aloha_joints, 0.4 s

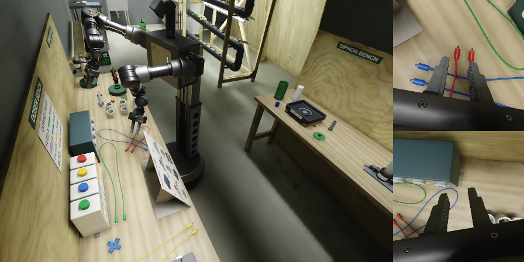R joints 117 38 -120 125 -65 -18 -6, 544 -261 358, 49 0 -87, 0 -100 0, 29. L joints 91 -17 -139 113 -79 -32 73, 446 107 145, 53 25 -81, 43 -90 0, 29. Torso joints 858. Base. Camera 862 1099 1071, -53 -53 -66, -74 67 6
[1.585, -0.289, -2.417, 1.973, -1.379, -0.554, 1.272, 0.26, 2.050, 0.659, -2.086, 2.178, -1.136, -0.313, -0.112, 0.26, 0.858, 0.000, 0.000, 0.000]

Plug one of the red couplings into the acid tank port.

[1.432, -0.322, -2.488, 1.796, -1.351, -0.608, 1.232, 0.26, 2.050, 0.659, -2.086, 2.178, -1.136, -0.314, -0.112, 0.26, 0.858, 0.000, 0.000, 0.000]
